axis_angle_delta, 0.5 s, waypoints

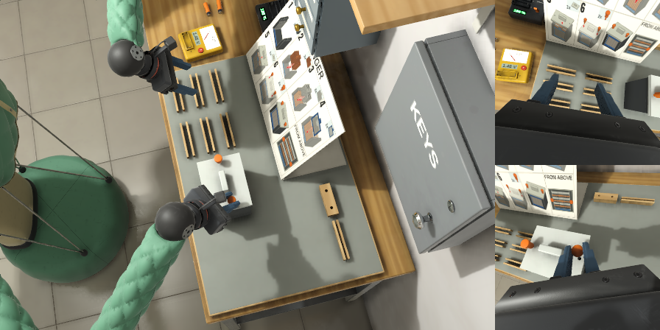R 753 -282 173, 59 37 -72, 53 -85 0, 20. L 674 64 191, 63 8 -78, 12 -99 0, 69. Camera 796 -669 1499, 1 34 -94, 99 -11 -3

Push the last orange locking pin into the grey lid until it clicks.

right position: -0.8 -0.2 -0.5; rotation: -0.94 -0.21 -0.25 0.1; gripper: 0.0
left position: 0.0 0.0 0.0
